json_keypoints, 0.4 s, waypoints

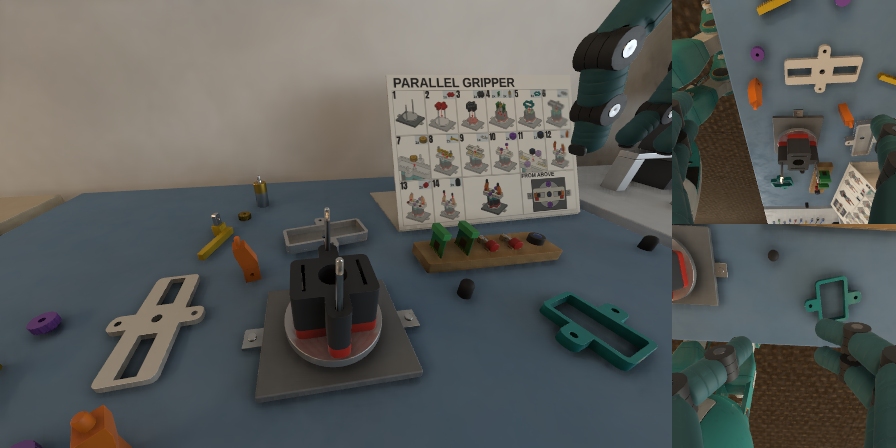R 341 -251 223, 1 1 -100, 8 -100 -1, 46, tips 0 -32 145, 12 31 146, -12 31 146. L 343 251 226, 1 -30 -95, 100 -7 3, 126, tips 0 75 145, 12 -74 147, -12 -74 147. Base. Head -9 30. Camera 196 -17 252, 85 -14 -51, -16 -99 0
{"right": {"points": [340.6, -252.3, 342.9, 338.5, -217.9, 223.3, 344.1, -283.8, 222.6], "thumb": [0.0, -32.4, 145.3], "index": [11.5, 30.9, 146.5], "middle": [-11.5, 30.8, 146.4]}, "left": {"points": [342.0, 286.8, 340.2, 415.6, 245.7, 227.8, 269.9, 256.0, 223.7], "thumb": [0.0, 75.1, 145.4], "index": [11.5, -74.1, 146.5], "middle": [-11.5, -74.1, 146.5]}, "base": [0.0, 0.0, 0.000], "head": [-0.163, 0.532]}

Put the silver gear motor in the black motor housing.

{"right": {"points": [342.1, -249.2, 343.0, 339.9, -215.3, 223.3, 345.5, -281.0, 222.8], "thumb": [0.0, -32.3, 145.7], "index": [11.5, 30.6, 146.6], "middle": [-11.5, 30.6, 146.5]}, "left": {"points": [343.6, 289.9, 338.9, 417.0, 248.4, 226.5, 271.3, 258.7, 222.6]}, "base": [26.2, 43.5, 0.107], "head": [-0.160, 0.532]}
